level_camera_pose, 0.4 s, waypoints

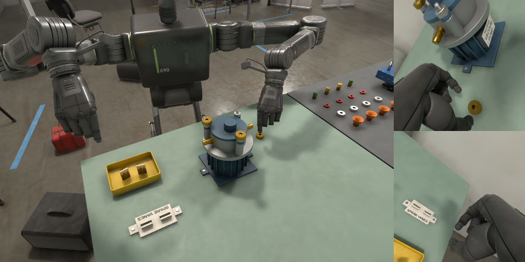R -247 368 436, 1 100 0, 42 0 -91, 7, tips 15 31 124, 15 63 125, 6 44 74, -10 40 66, -22 39 60. L 195 558 676, 0 100 0, 34 0 94, 28, tips 15 -17 125, 15 -76 125, 6 -44 74, -10 -40 66, -22 -39 60. Base. Camera 1417, -3 65 76, 100 5 0
R438592359501600500542500409007t500500500i500500500m500500500r500500500l500500500 L549639419500600500534500594028t500500500i500500500m500500500r500500500l500500500 B500500500

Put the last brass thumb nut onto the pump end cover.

R438592359500600500542500409007t499500500i500500499m500499499 L549650419500600500534500594022t500498500i500502500m500500501r500500499l501500500
